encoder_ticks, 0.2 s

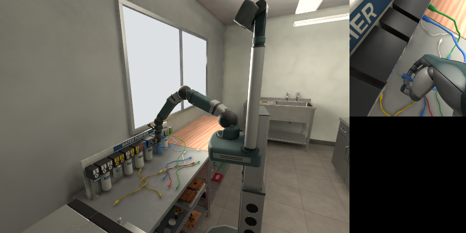R joints 16 58 81 32 97, 670 -136 171, 35 52 -78, -21 -76 -61, 0, tips 18 36 106, 19 59 107, 7 44 63. Torso joints 794. Base. Camera -1 1002 768, 36 -90 -25, -93 -37 -4
2224,2711,2967,2413,3151,0,18,36,106,19,59,107,7,44,63,794,0,0,2048

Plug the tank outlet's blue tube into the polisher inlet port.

2224,2717,2953,2415,3146,0,20,55,93,22,40,95,7,44,63,794,0,0,2048
